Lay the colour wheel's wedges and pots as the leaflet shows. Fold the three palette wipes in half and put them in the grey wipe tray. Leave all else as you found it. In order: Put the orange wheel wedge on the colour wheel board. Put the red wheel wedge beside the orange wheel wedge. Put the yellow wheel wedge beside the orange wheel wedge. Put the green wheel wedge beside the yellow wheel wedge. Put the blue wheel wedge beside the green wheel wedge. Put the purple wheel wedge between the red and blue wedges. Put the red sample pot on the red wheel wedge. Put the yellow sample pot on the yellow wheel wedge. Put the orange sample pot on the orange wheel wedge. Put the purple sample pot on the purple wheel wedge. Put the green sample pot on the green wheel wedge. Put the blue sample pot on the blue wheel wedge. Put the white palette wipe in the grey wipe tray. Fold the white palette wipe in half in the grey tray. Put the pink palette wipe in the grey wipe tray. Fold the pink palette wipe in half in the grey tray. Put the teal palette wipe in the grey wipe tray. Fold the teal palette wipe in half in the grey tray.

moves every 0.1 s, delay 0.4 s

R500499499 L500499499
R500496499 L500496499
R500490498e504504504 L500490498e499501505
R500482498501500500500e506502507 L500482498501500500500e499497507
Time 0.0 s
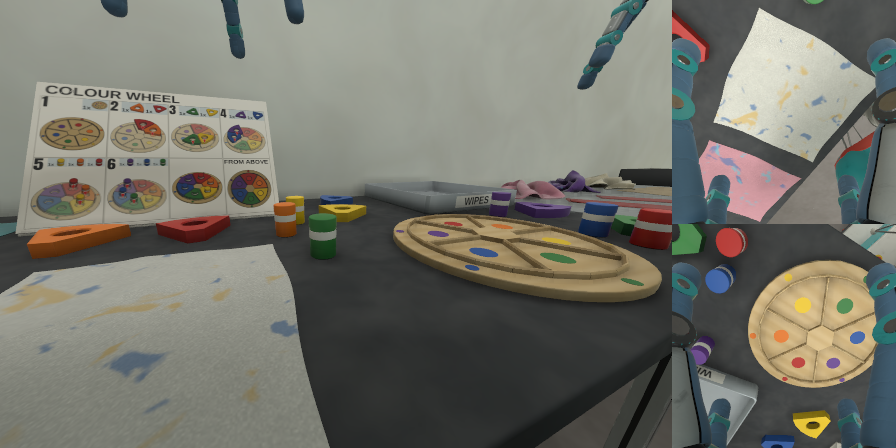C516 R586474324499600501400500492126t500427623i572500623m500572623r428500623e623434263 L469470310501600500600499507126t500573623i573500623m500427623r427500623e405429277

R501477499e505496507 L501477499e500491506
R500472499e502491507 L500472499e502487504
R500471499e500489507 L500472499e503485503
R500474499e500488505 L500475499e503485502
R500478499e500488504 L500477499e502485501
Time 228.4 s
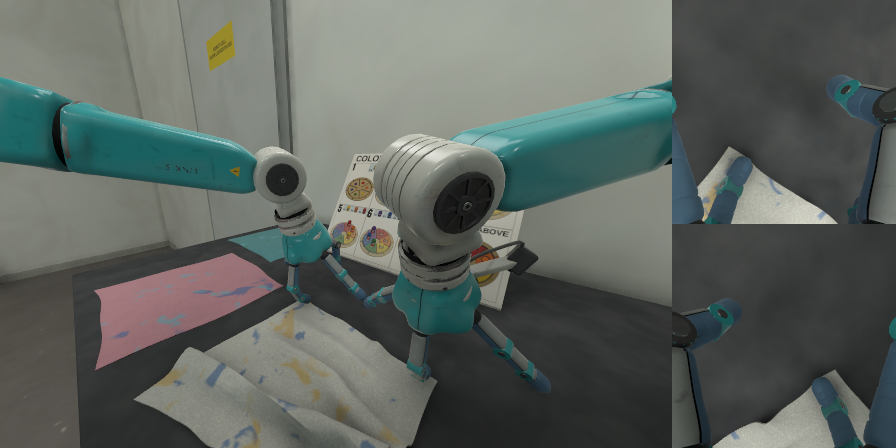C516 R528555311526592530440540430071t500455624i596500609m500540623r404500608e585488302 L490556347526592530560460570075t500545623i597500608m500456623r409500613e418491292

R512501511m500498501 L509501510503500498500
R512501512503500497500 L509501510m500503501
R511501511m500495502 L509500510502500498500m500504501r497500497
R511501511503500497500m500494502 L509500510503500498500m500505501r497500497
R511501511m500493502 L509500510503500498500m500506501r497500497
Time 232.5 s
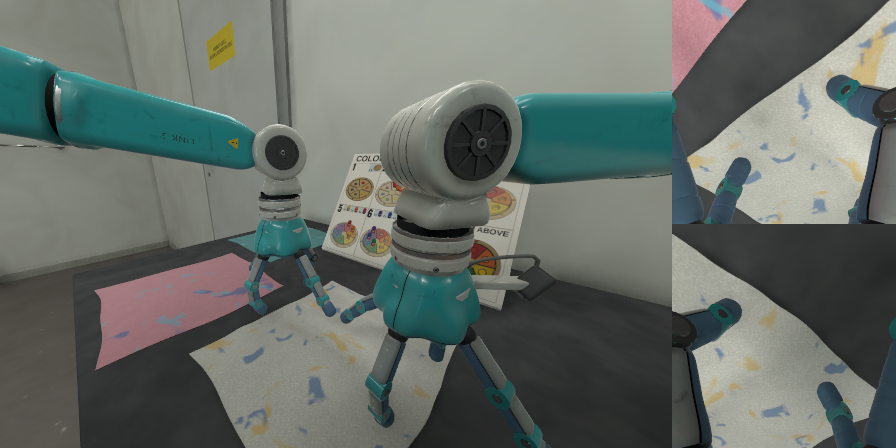C516 R514554294500600501425501434077t500455624i596500609m500546623r404500608e586495300 L476554331500600500563499578077t500545623i597500608m500455623r408500613e416486292

Lr496500497
hold
hold
R500499499 L500499499r497500497
R500500499 L500500499r497500497
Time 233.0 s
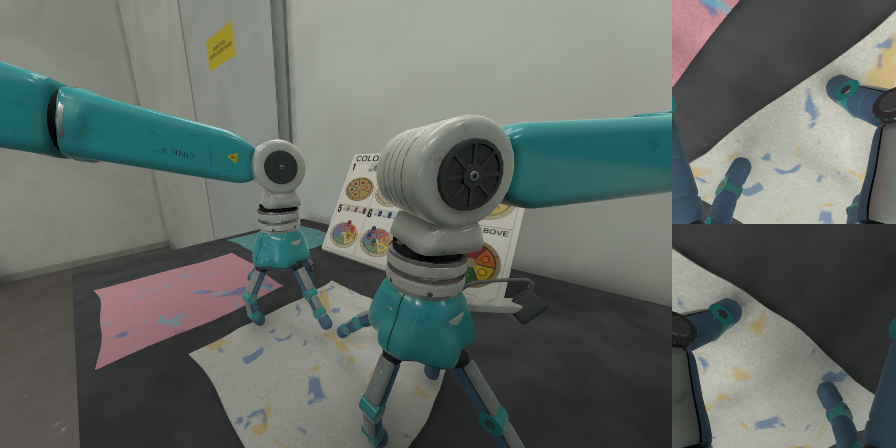C516 R514557293500600500425500434077t500455624i596500609m500546623r404500608e586497300 L475558331500600500563499578077t500545623i597500608m500455623r410500614e416488292

Lr497500497
R500500499 L500501499r498500498
R500501499 L500501499
R500501499 L500501499
R500501499 Lr498500498
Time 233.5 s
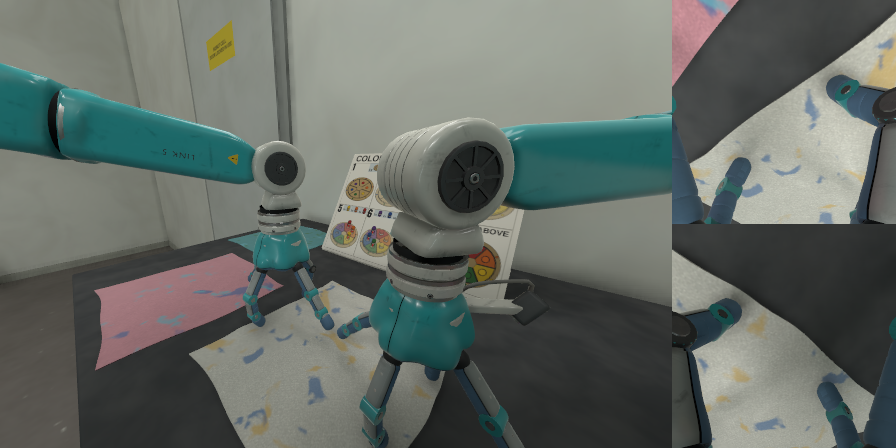C516 R514557293500600500425500434077t500455624i596500609m500546623r404500608e586497300 L476558331500600500563499578077t500545623i597500608m500455623r407500612e416488292

L500500499r498500498
R500500499 L500500499r498500498
R500501499 L500501499
hold
R500501500 L500501499r496500497
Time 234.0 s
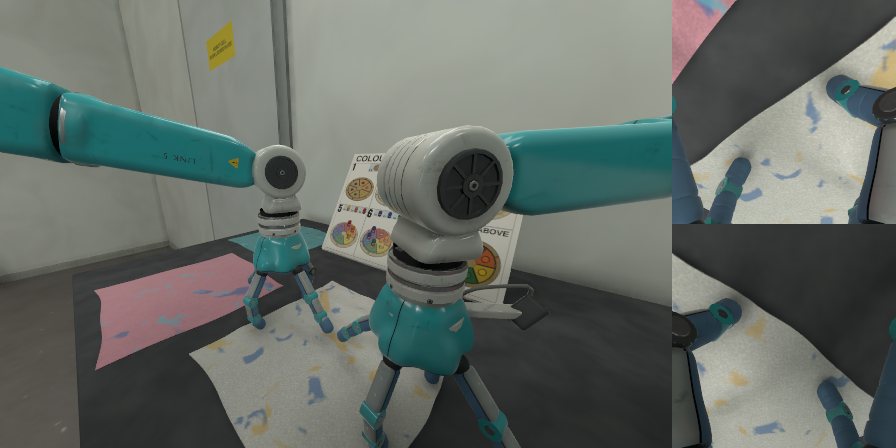C516 R514559293500600500425500434077t500455624i596500609m500546623r404500608e586498300 L475559331500600500563499578077t500545623i597500608m500455623r409500613e416488292

Rt500505499m500495500 Lt500495500m500505500r494500494
hold
Rt500505500 Lt500495500
R501500500t500505500 L501500500t500495500m500505500
R501500500t500505500 Lt500495500
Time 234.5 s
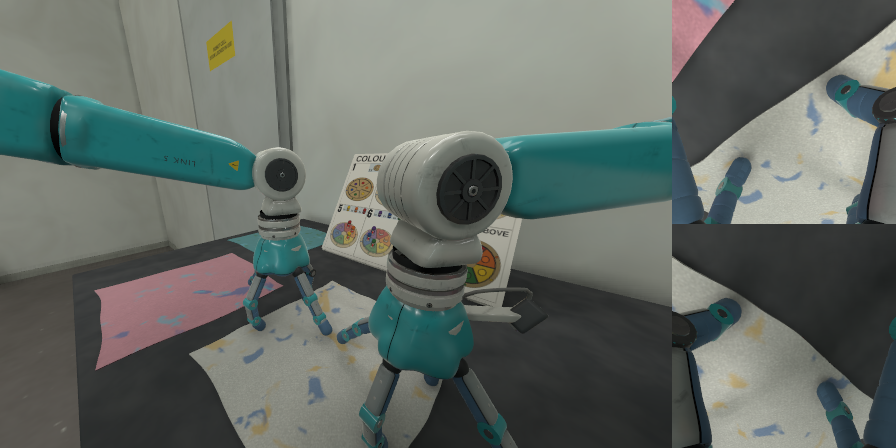C516 R514559293500600500425500434077t500455624i596500609m500545623r404500608e586498300 L475560331500600500563500578077t500545623i597500608m500455623r410500614e416489292

Rm500500501 Lt500495500m500501500
Rt500505500 Lt500495500
Rt500505500 Lt500495500
Rt500505500 Lt500494500
Rt500505500
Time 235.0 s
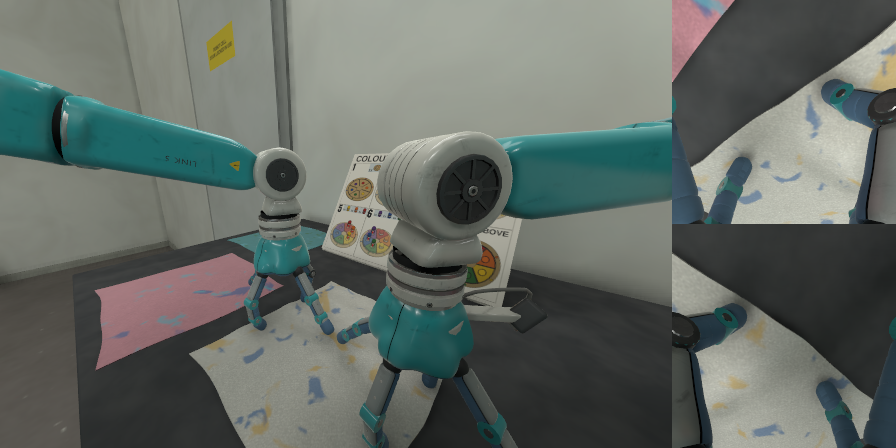C516 R514559293500600500425500434071t500460623i596500609m500544623r404500608e586498300 L476560331500600500563500578071t500541623i597500608m500456623r407500612e416489292

Rt500505500 Lt500494499
Rt500505500 L499501498t500494499
Rt500506500 Lt500494499
R500500499t500506500 Lt500495500
Rt500506500 Lt500495500
Rt500507499 Lt500495500
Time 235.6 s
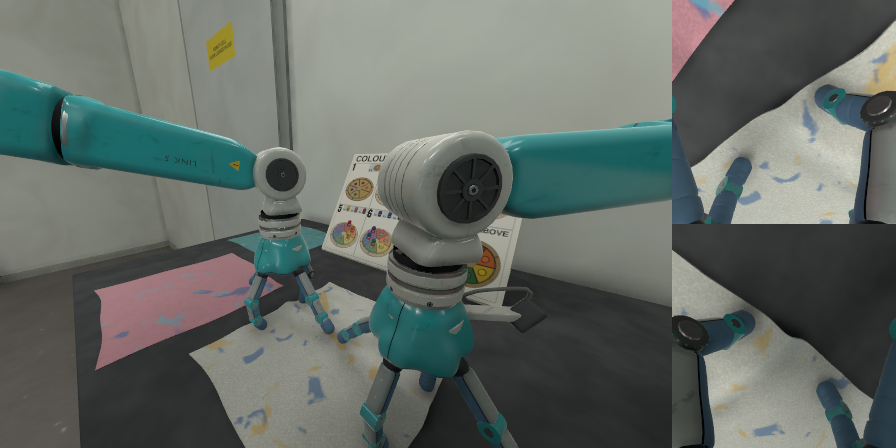C516 R514559293500600500425500434066t500466624i596500609m500545623r404500608e586498300 L476560331501600501563499578066t500535624i597500608m500455623r407500612e416489292

Rt500507499 Lt500494499
Rt500507499m500500499 Lt500492497i499500501m500510499r497500497
Rt500506500 Lt500481492i497500503m500528493r499500499
Rt500505500 L500500499t500473486i495500505m500543483r501500501
Rt500506500 Lt500475486i493500505m500542480r504500503
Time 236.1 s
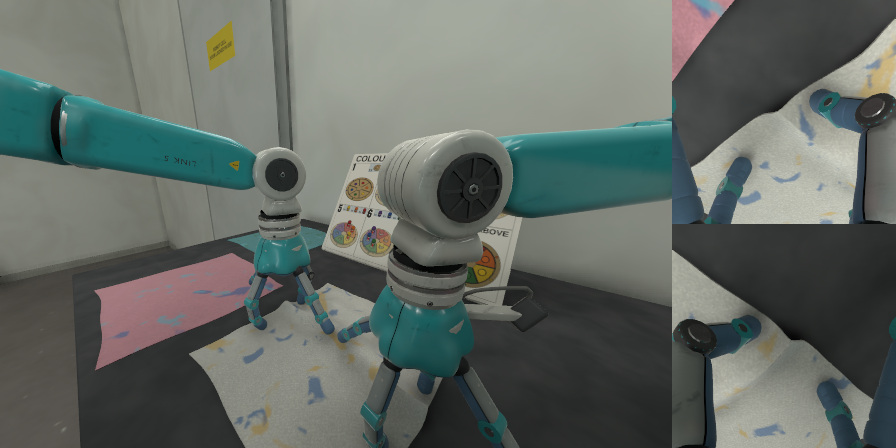C516 R514559293500600500425500434060t500472624i596500609m500545623r404500608e586498300 L476560331501600501563499578063t500532624i597500608m500456623r407500612e416489292

Rt500506498m500491500r500500501 Lt500481490i493500505m500528485r504500503
Rt500518491i498500501m500473494r503500502 L500499499t500489497i495500504m500513496r504500503
Rt500527483i496500504m500458485r505500504 Lt500511509i507500494m500492510r494500495
Rt500527482i493500505m500458480r507500506 L500500499t500500502i507500494m500507500r496500497
Rt500518489i494500505m500472485r506500505 Lt500488492i504500497m500521487r498500499
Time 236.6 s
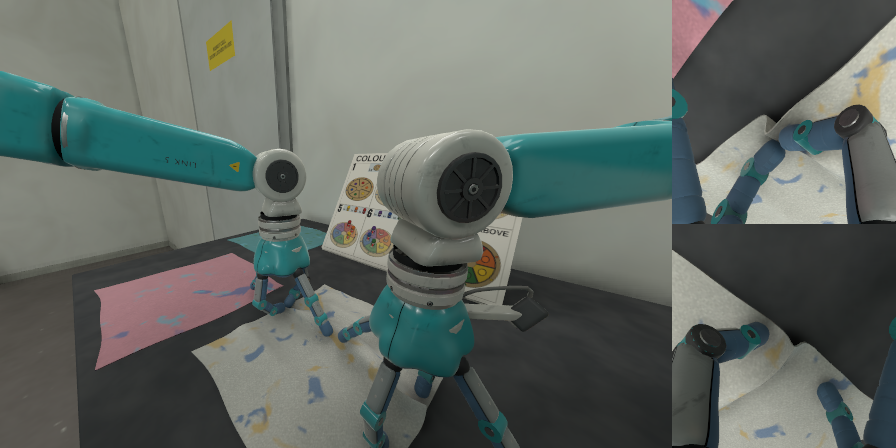C516 R514559293500600501425501434054t500477624i596500609m500545623r404500608e586498300 L476560331500600500563500578000t500504611i590500614m500493610r410500614e416489292

R500499500t500512496i495500504m500483492r504500503 Lt500482489i499500501m500525482r503500502
R500500499t500512495i494500504m500482491r503500502 Lt500481489i498500502m500524482r504500503
R500501499t500514492i496500503m500479488r503500502 L500500499t500481488i498500502m500525481r505500504
Rt500517489m500476485 Lt500481487m500527479r506500504
R500501500t500518488i498500501m500474484r502500501 Lt500479485i498500501m500528477r503500502
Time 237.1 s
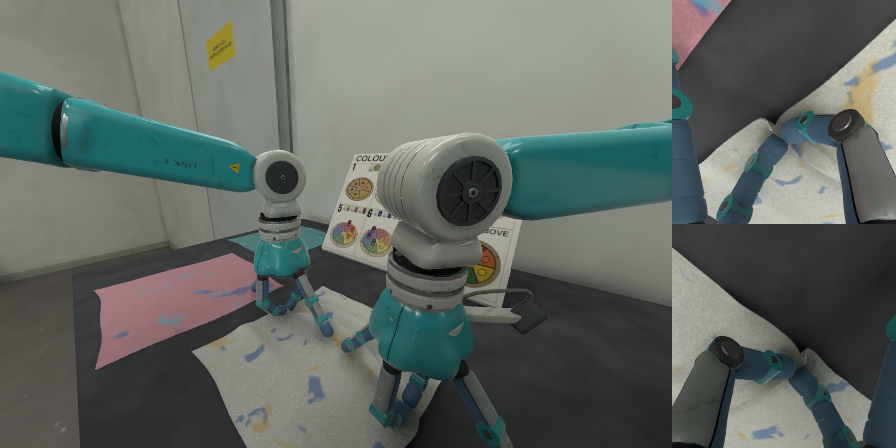C516 R514559293500600500425500434000t500501613i589500615m500514615r412500615e586498299 L476561331501600500563499578000t500506617i589500615m500494616r409500613e416489292

Rt500518487i499500500m500473482r502500501 Lm500529476
Rt500519486m500471481r502500501 L498502500
Rt500519485i498500501m500470480r503500502 L498501500m500530474
Rt500519484i496500502m500469478r504500502 Lt500481484i503500498m500530473
R501501499i495500503
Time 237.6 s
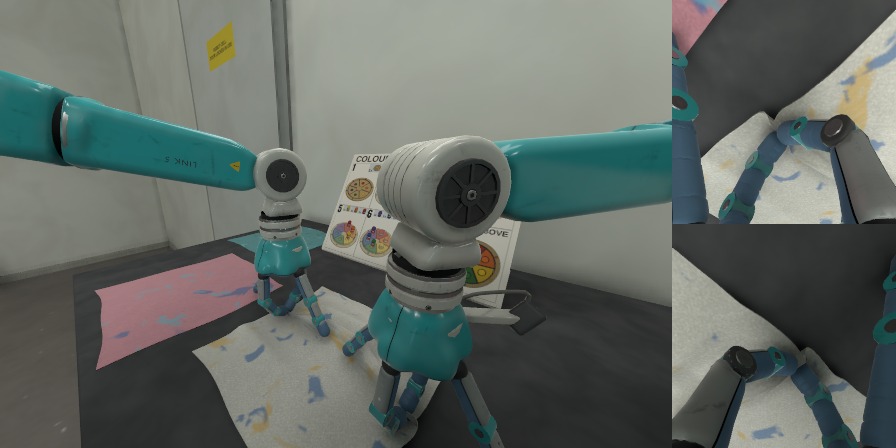C516 R514560294500600501425500434000t500503617i583500618m500517619r416500618e586499300 L476560331501600501563499578000t500503619i584500618m500493619r418500619e416489292

Rr502500501 L499501501
Ri497500501m500467477r502500501 L499500501
R501501500t500518483r502500501
hold
Ri498500501
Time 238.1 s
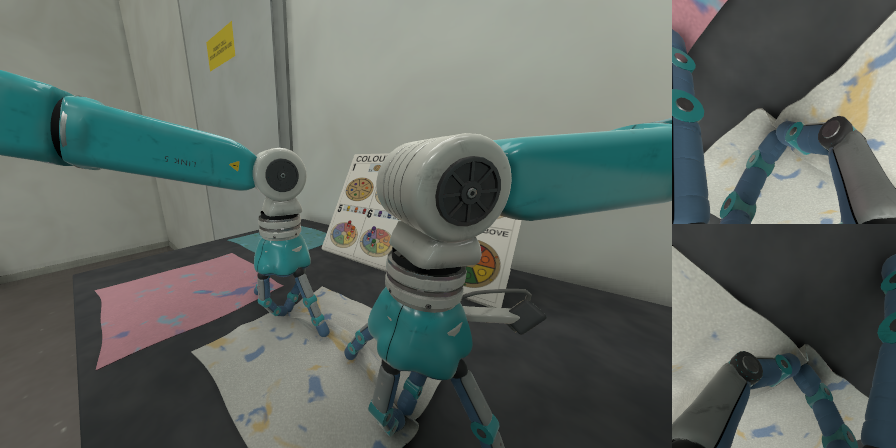C516 R514559293500600500425500434000t500506618i579500621m500518620r420500620e586498300 L476560331501600500563499578000t500502619i581500620m500494619r418500619e416489292

Rr502500501
R501500500
L499501500
R501501499
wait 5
R501499500 L499499501
R501497500 L499496501
R501495500 L499494500
R500492499 L499493499
R500490499t500519483m500468476 L500491499t500480483
R500490499 L500489499
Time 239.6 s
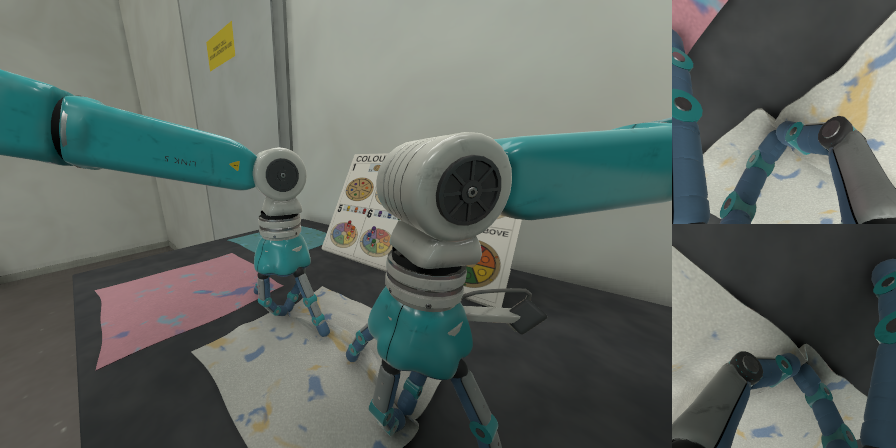C516 R514559293500600500425500434000t500506618i575500622m500518620r423500621e586498300 L476560331501600500563499578000t500503619i582500619m500494619r417500619e416489292

R500490499 L500489499
R500489499 L500489499
R500489500m500467476 L500489499
R500490500 L500489499
R500490499 L500490499
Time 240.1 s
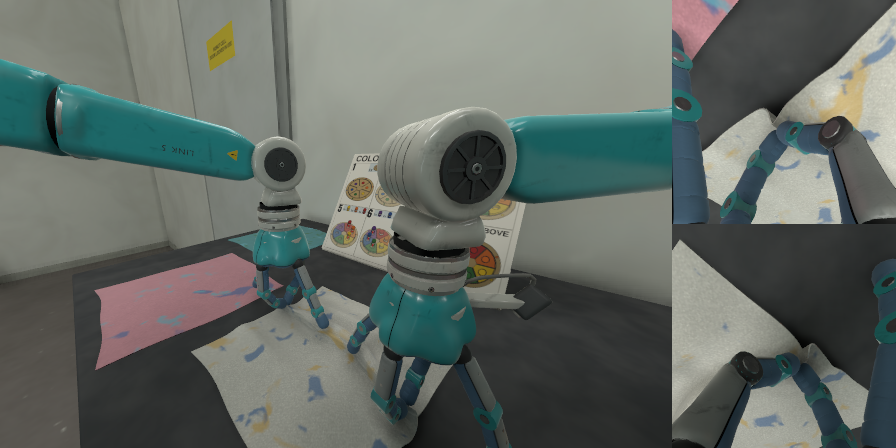C516 R514556293500600500425500434000t500505618i575500622m500518621r423500622e586496300 L476556331500600500563500578000t500503619i582500619m500495619r417500619e416487292

R500490499 L500490499
R500493499
hold
Rm500467475
hold
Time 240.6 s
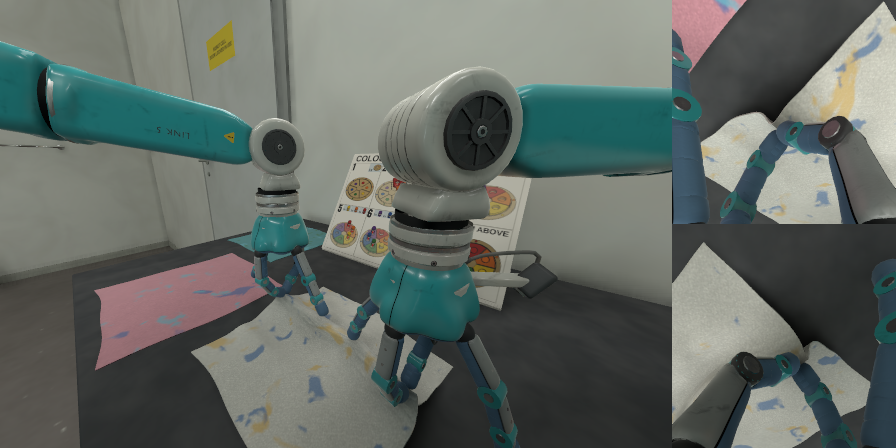C516 R514551293500600500425500434000t500505619i575500622m500518621r423500622e586493301 L475551331500600500562499578000t500503619i582500619m500495619r417500619e415484292

L500498499
R500496499 L500496499
R500493499 L500492500
R500489499 L500488500
R500486499 L500485499
R500484499 L500484498
R500483500 L500483499
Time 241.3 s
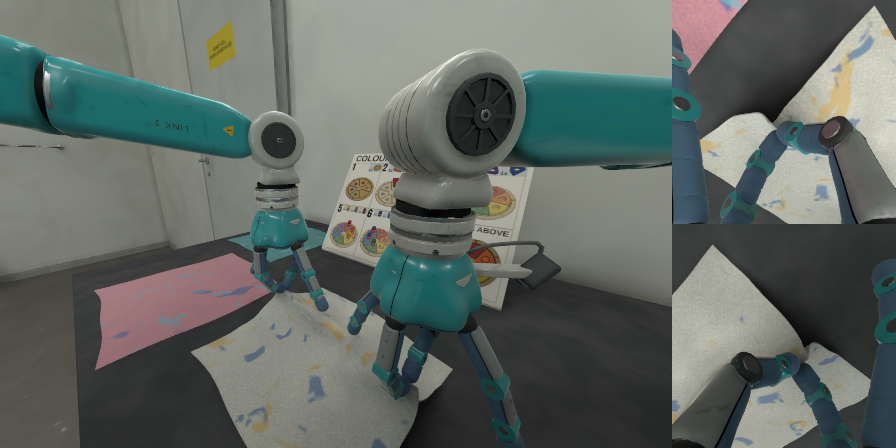C516 R514548293500600500425500434000t500505619i575500622m500518621r423500622e586492301 L476549331501600500563499578000t500503619i583500619m500495619r417500619e415482292

R500482500 L500482500
R501483499 L500482499
R501482499 L500483499
R500483499 L500483499
R499483499 L500482499
